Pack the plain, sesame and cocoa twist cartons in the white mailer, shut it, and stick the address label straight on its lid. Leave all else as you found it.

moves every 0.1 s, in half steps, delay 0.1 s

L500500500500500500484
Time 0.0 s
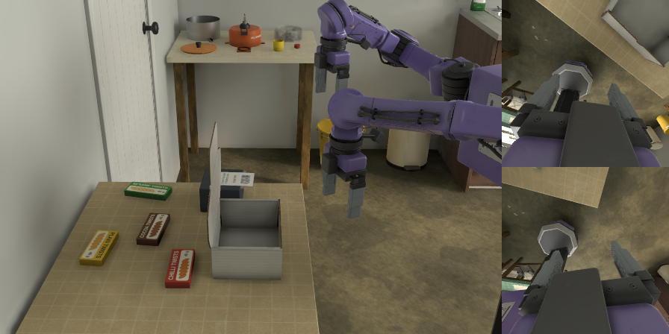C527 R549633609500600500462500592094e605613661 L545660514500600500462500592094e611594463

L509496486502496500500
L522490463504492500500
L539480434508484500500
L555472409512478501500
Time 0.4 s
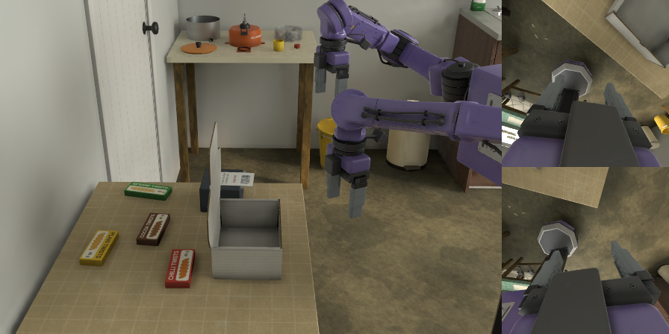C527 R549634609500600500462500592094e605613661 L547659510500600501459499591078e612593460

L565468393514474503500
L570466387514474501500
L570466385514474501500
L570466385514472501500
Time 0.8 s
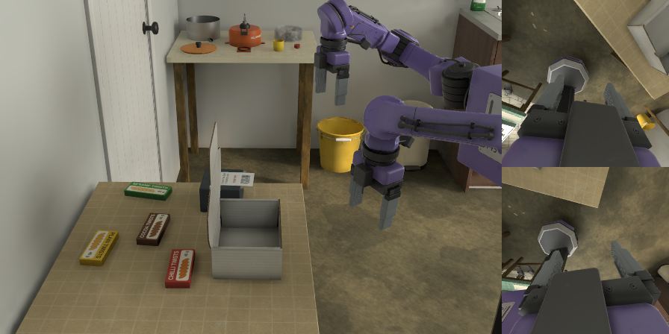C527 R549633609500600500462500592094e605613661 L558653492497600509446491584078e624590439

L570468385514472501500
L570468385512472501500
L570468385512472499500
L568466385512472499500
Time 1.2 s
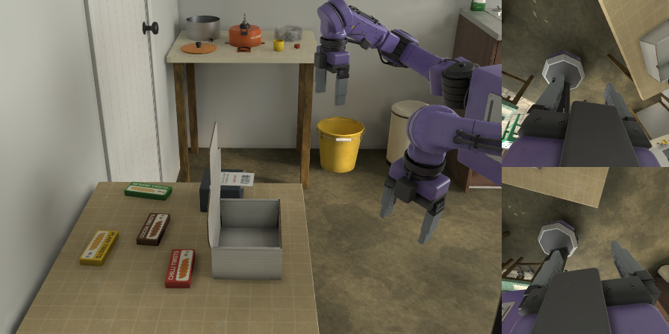C527 R549633609500600500462500592094e605613661 L570647472494598517433483572078e643590422

L561470397512476499500
L552474413510480500500
L537484440508486500500
R500500500 L520490467
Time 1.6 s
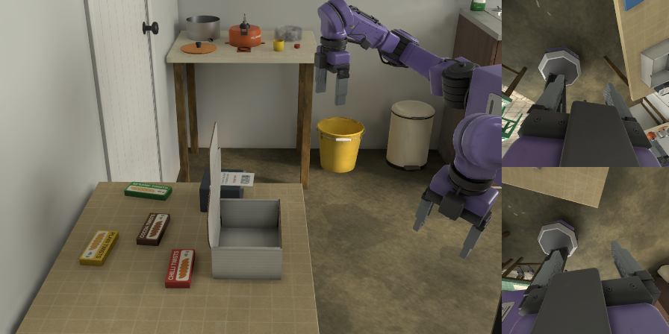C527 R549633609500600500462500592094e605613661 L580642454490597523423478560078e662594413

hold
hold
hold
hold
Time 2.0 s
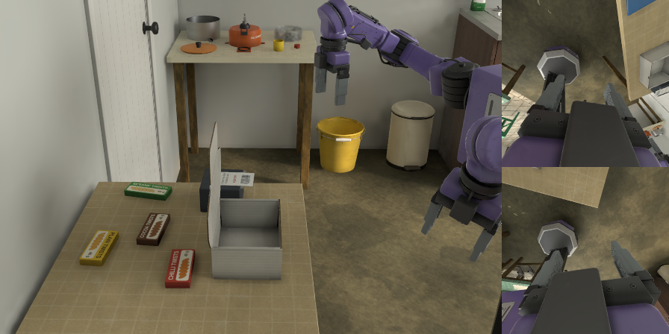C527 R549633609500600500462500592094e605613661 L582641452490596524422477558078e667596411

R500494500 L500494500
R500480500e500482500 L500482500e498480502
R500462500e498466500 L500462500e498462502
R500446500e498452500 L500446500e498448502
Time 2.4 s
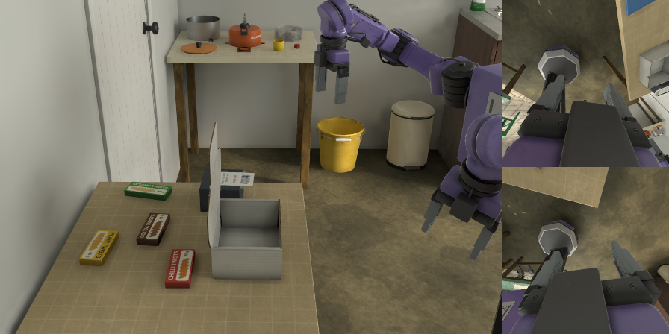C527 R549630609500600500462500592094e605611661 L582638452490596524422477558078e666593411

R502442500e496450498 L502442500e498446502
R502446500e498450500 L502446500e498450500
R500452500e502448500 L500454500e498450500
R498464500e506452502 L500466500e498456498
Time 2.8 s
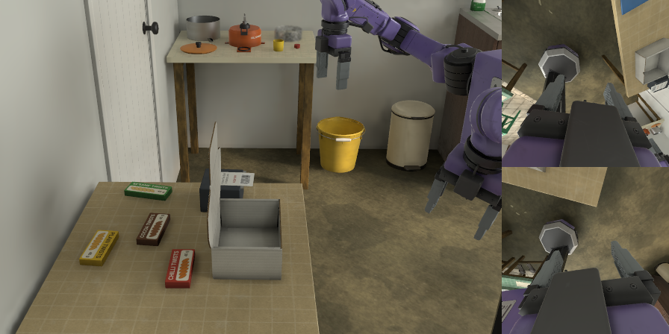C527 R549622609500600500462500592094e604604661 L582629452490597524422477558078e666586412

hold
hold
hold
hold
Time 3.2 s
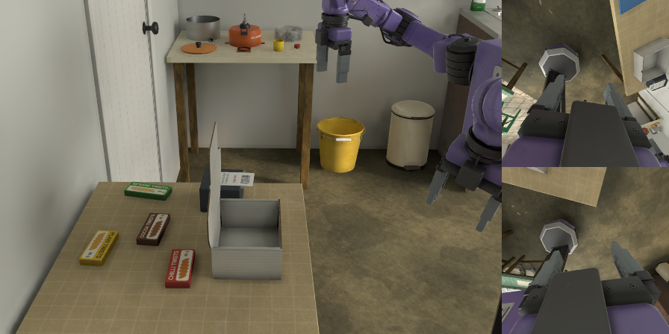C527 R549618609500600500462500592094e605598661 L582626452490597524422477558078e666580411

hold
hold
B502500498
B511500488
B525499471
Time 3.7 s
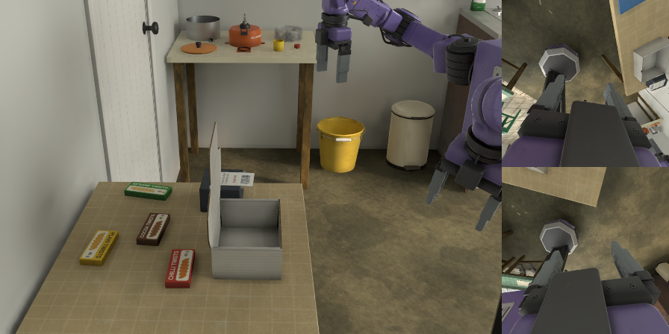C527 R549618609499600500462500593094e605598661 L581626452490596524422477559078e666580411

R494502500 L490502500 B539498453
B549497442
R490506502 B555497438
B555497438
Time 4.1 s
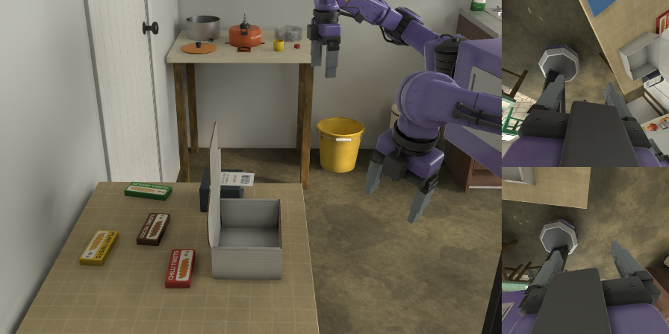C527 R543618621500600500476500597094e606598663 L551626460494596526432477569078e635580408

B549497443
B539498454
B526499471
B512500489
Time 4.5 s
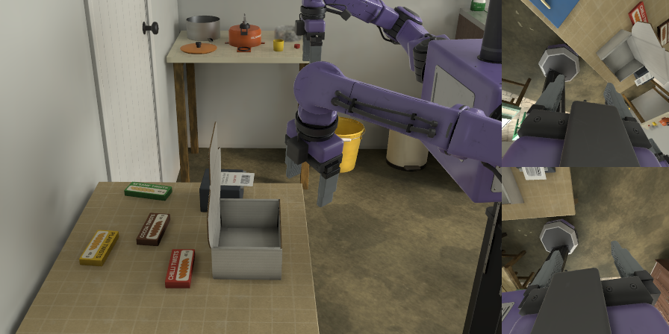C527 R537619635500600500493500600094e608598666 L519627475498597526444478580078e587580410

R507494496 L509498495 B508500497
B517500496
L501500498 B531499491
B544499488
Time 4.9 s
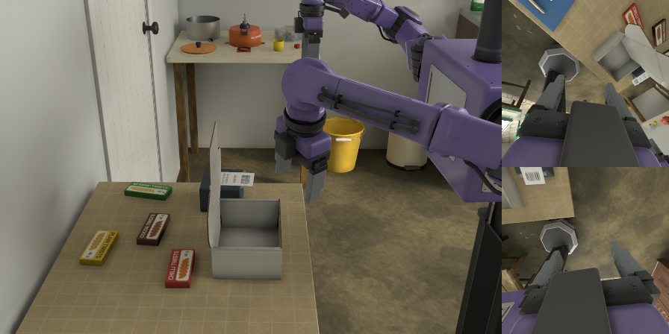C527 R536617635499600500494500600094e605598666 L516625476497596526445477580078e583580410

B553499488
L490504501499500498500 B560499488
B562499485
R504498499 B562499485
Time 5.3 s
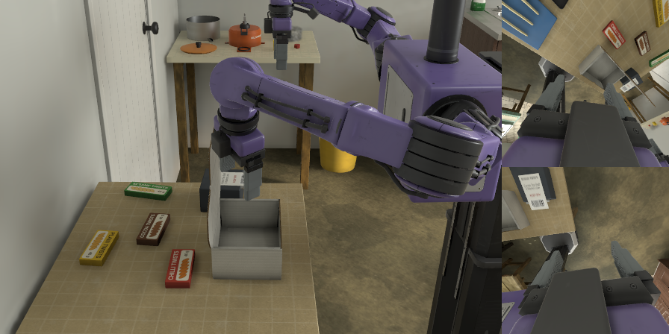C527 R514618638500600500498500600094e588598666 L487626480499597526448477583078e556580411

B559499486
B553499487
B544499489
B534500492
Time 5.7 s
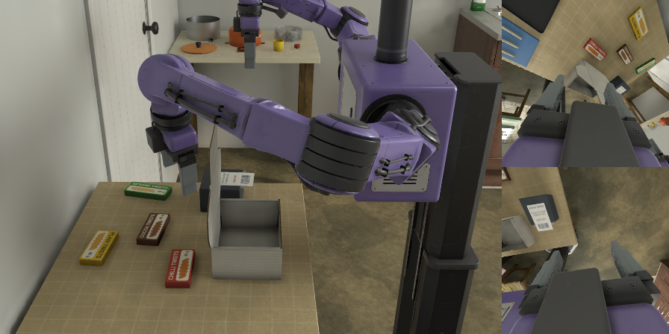C527 R494618642500600500502500600094e568598667 L460627485501597526452478585078e525580413

B521500496
hold
hold
hold
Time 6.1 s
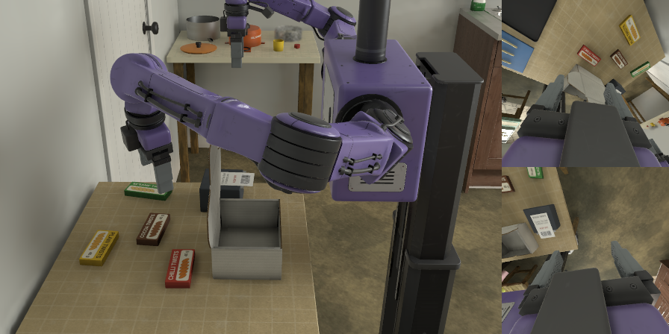C527 R487618643500600500503500600094e560598667 L453626486501597526453478585078e514580414

hold
hold
L496502500
hold
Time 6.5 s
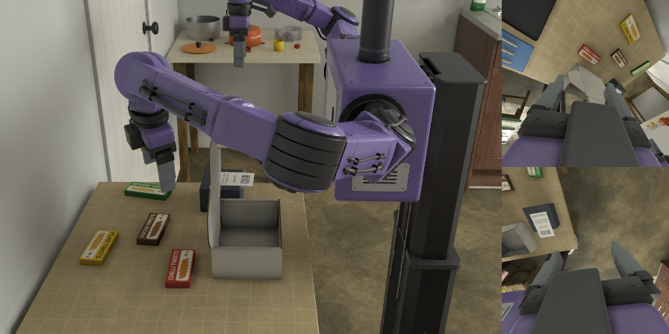C527 R488618643500600500503500600094e561598667 L453626486501597526453477585078e514580414

hold
hold
hold
hold
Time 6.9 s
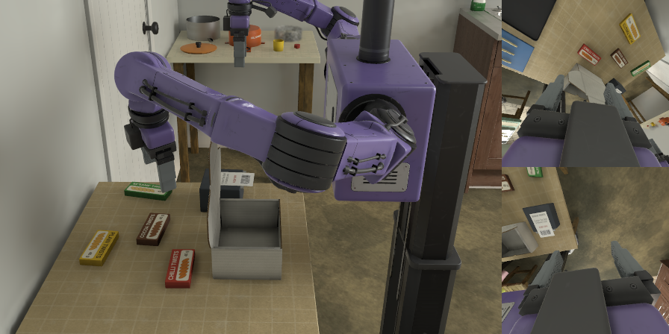C527 R488618643500600500504500600094e561598667 L453626486501597526453477585078e513580414

E503503
E518521
E542549
E563575
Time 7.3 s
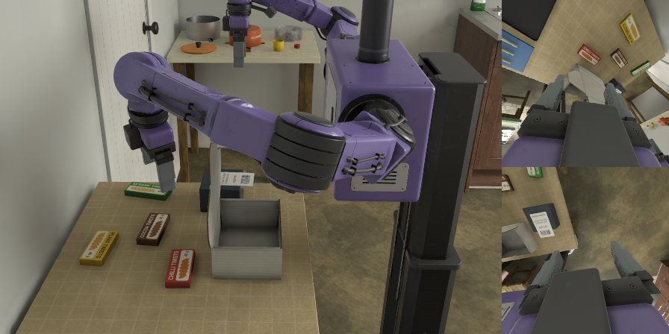C527 R488618643500600500504500600094e561598667 L453626486501597526453477585078e513580414

E570583
E558569
hold
hold
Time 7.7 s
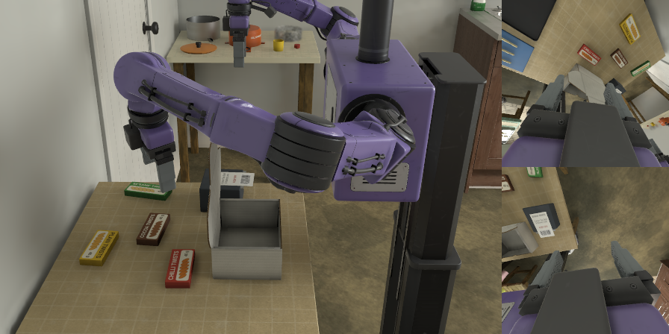C527 R488618643500600500504500600094e561598667 L453626486501597526453477585078e513580414

hold
hold
hold
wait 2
B500500504
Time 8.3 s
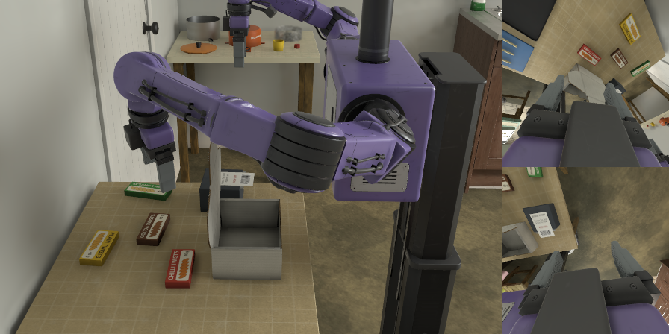C527 R488618643500600500504500600094e561598667 L453626486501597526453477585078e513580414

B500500518
L500500498 B500500535
R498500496 B500500546
R498498494 B500500544
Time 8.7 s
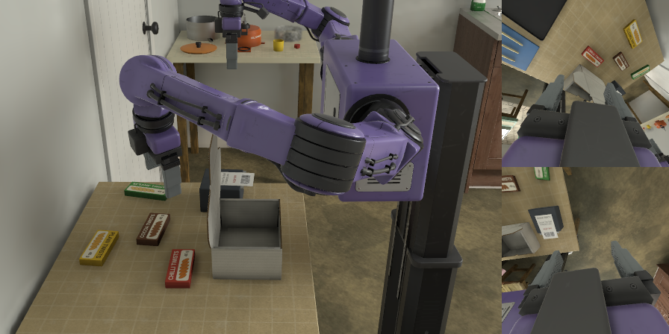C527 R481618638500600500497500600094e554598667 L457626479499597526447478582078e519580412

B500500530
hold
R503502506 L501498506
hold
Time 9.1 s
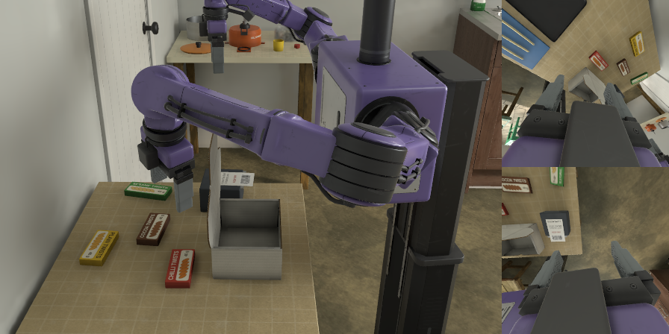C527 R473618630500600500489500599094e541598664 L461626469497596526441477578078e531580407

hold
hold
hold
L500500500
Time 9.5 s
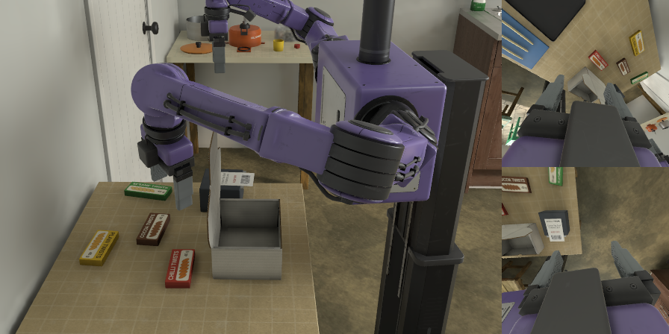C527 R474618630500600500490500599094e542598664 L461626470497597526442477578078e530580408

R500500502
hold
hold
hold
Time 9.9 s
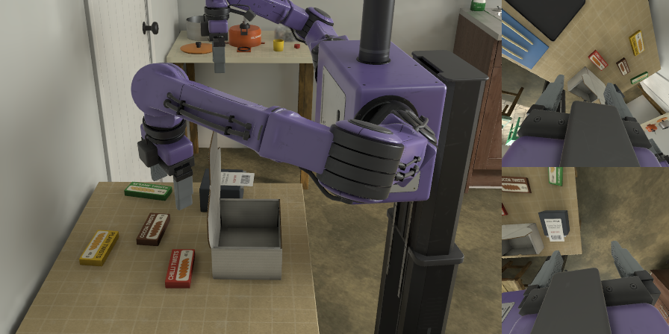C527 R474618631500600500490500599094e542598664 L461626471497597526442477578078e530580408

R486512482498492502484
R470528463494482503500
R448548438489470507500
R434560421485462508500
